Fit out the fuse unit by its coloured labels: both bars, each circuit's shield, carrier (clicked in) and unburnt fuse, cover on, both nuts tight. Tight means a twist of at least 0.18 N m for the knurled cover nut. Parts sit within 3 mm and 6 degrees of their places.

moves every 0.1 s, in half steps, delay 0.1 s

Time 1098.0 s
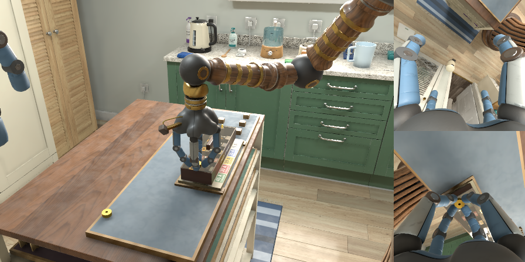C528 R500641469500600500509500600022t500479679i521500680m499521679r479500679e589589520 L429539338500600500548500588195t500610679i610500679m500390679r390500679e482477427

R502498501498440499500t500497500i502500500m501502500r498500500e476458542
R503498499498418499500t500495500i506500500m501506500r495500500
R502498501500406500500t500495500i505499499m501506499r495501499e470440549
R503498499499402502500t500497500m500504499
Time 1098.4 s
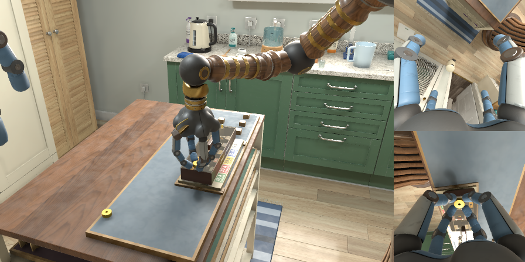C528 R500641469500600501460500592030t500475679i524501680m500525679r476499679e584581529 L429539339500600500548500588195t500610679i610500679m500390679r390500679e482477427

R503496499498400499500m500501500r498500500e465436545
R503498499498400499500
R500498500498408499500
R502498501498416499500e478462518
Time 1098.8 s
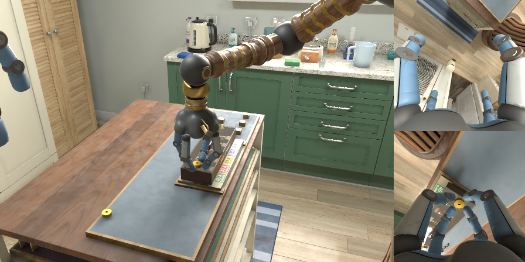C528 R500641469500600500408500540034t500473679i527500679m500527679r473500679e577567539 L429539339500600500548500588195t500610679i610500679m500390679r390500679e482478427

R503498499500414500500r501500500
R503498499500406500500
R500496500500402500500
R503498499498400499500e465440517
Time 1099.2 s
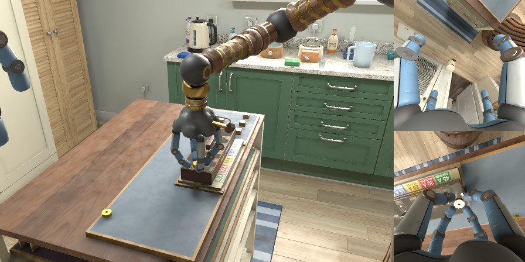C528 R500641469500600500404500473034t500473679i527500679m500527679r473500679e572558543 L429539338500600500548500588195t500610679i610500679m500390679r390500679e482478427

R503498499498400499500
R500498500500400500500
R501498498500400500500e465442505
R503498499500400500500
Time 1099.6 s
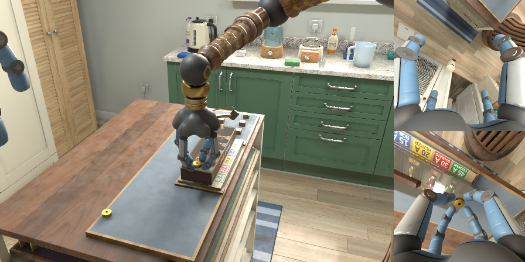C528 R500641469500600500449500414034t500473679i527500679m500527679r473500679e565545546 L429539339500600500548500588195t500610679i610500679m500390679r390500679e482478427

R503496499500398500500
R503498499498398499500e469448498
R502498501498400499500
R501498498500400500500
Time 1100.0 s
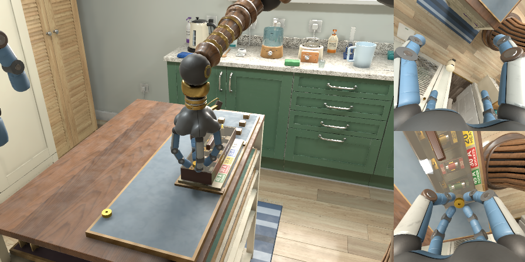C528 R500641469500600500523500403034t500473679i527500679m500527679r473500679e558533547 L429539338500600500548500588195t500610679i610500679m500390679r390500679e482478427

R503498499500400500500e471456490
R503498499500400500500
R502498501500400500500
R503498499500398500500e473458487
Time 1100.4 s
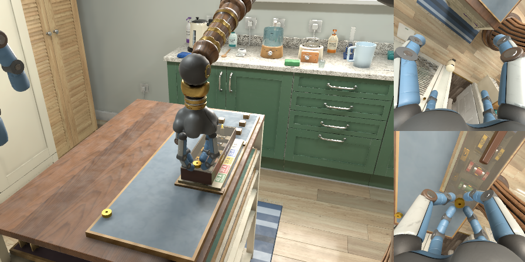C528 R500641469500600500588500453034t500473679i527500679m500527679r473500679e551521545 L429539338500600500548500588195t500610679i610500679m500390679r390500679e482477427

R502496501500398500500
R503498499498400499500e476458486
R503498499498422499500
R503498499500462500500
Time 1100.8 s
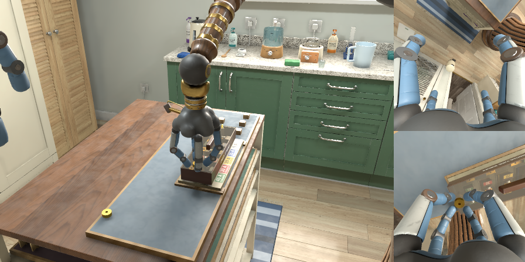C528 R500641469500600500599500517034t500473679i527500679m500527679r473500679e547513543 L429539338500600500548500588195t500610679i610500679m500390679r390500679e482478427

R503498499
hold
hold
hold
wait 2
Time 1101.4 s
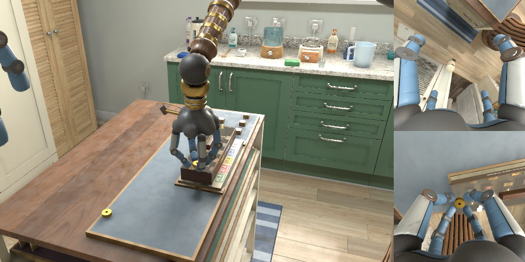C528 R500641469500600500597500526034t500473679i527500679m500527679r473500679e546511542 L429539338500600500548500588195t500610679i610500679m500390679r390500679e482478427

R503500499500502500500t500504500i495500500m500495500r505500500
R504500500500506500500
R503498502500518500500t500504500i495500500m500494500
R502498501499534502500t500504500i495500500m500494500r505500500
R503498499499560502500t500504500i495500500m500494500r502500500
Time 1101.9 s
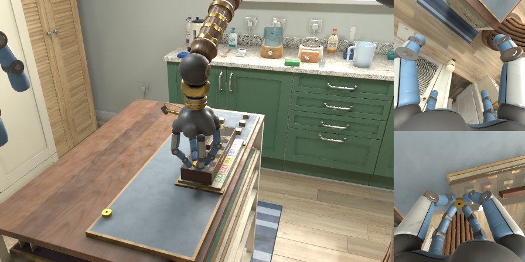C528 R500641469500600500599500516026t500477679i523500679m500522679r477500679e547513543 L429539338500600500548500588195t500610679i610500679m500390679r390500679e482478427

R503498499500582500500t500505500i494500500m500499499r500500499e517532510
R503500499500594500500t500501499i497500498m499495497r504500498
R503500499502598501500t500504497i493501495m499491495r509500496
R504500498500600500500t500506496i489501493m499486493r513500494e521542507
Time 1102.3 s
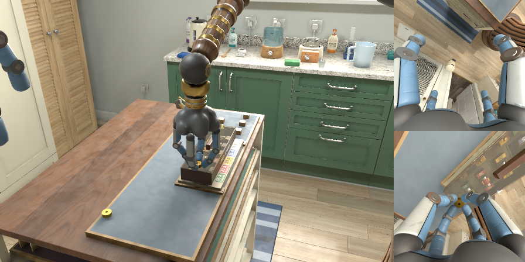C528 R500641469500600500593500464022t500480679i520499680m501521680r478500679e551519545 L429539339500600500548500588195t500610679i610500679m500390679r390500679e482477427

R503500499500600500500t500507496m499486493r513500494
R503500499500600500500i489502494r512500494
R503498499500600500500
R503498499500600500500m498488494e523548499
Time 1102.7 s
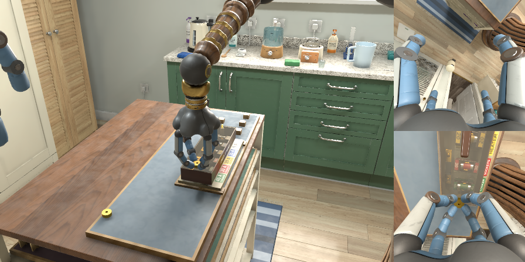C528 R500641469500600500534500406020t500480678i520499678m501520679r480500678e558532547 L429539338500600500548500588195t500610679i610500679m500390679r390500679e482477427

R503500499501602498500
R503500499501604498500
R503500499502604501500e529556493
R503500499502604501500
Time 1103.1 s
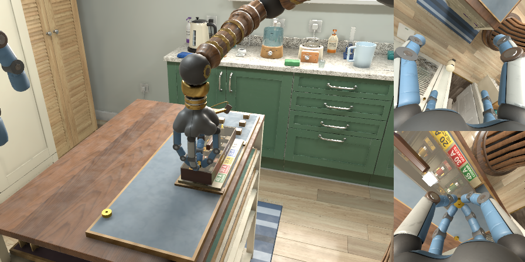C528 R500641469500600500458500409020t500480678i519499678m501520679r480500678e565543546 L429539338500600500548500588195t500610679i610500679m500390679r390500679e482477427

R502500501500604500500e529556489
R502500501500606500500
R503500499502606501500
R503500499500604500500e529560477
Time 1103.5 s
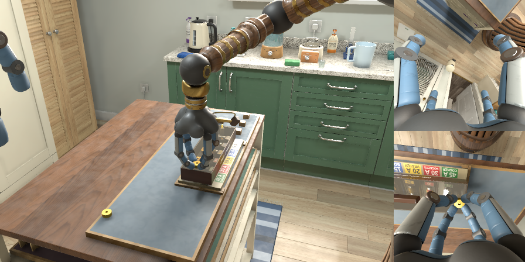C528 R500641469500600500410500457020t500480678i520499678m501520679r480500678e570553545 L429539338500600500548500588195t500610679i610500679m500390679r390500679e482477427

R503500499500606500500
R503500499500608500500m497487494r511499495
R503500499502610501500e531564462
R503500499502610501500
